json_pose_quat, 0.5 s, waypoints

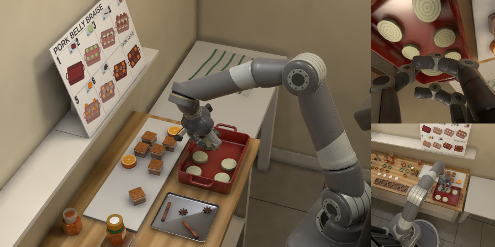R 600 -59 116, -7 -38 -92, 98 -22 2, 48, tips 0 -36 177, 30 -21 141, 0 35 180, -30 -21 141. Base. Camera -219 1076 1376, 48 -59 -65, -78 -62 -1
{"arm": {"position": [0.600, -0.059, 0.116], "rotation": [0.130, 0.766, 0.611, -0.150], "gripper": 0.048, "thumb": [0.000, -0.036, 0.177], "index": [0.030, -0.021, 0.141], "middle": [0.000, 0.035, 0.180], "ring": [-0.030, -0.021, 0.141]}, "base": [0.000, 0.000, 0.000]}

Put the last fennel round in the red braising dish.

{"arm": {"position": [0.556, -0.157, 0.100], "rotation": [0.108, 0.840, 0.499, -0.183], "gripper": 0.034, "thumb": [0.000, -0.032, 0.176], "middle": [0.000, 0.029, 0.179]}}
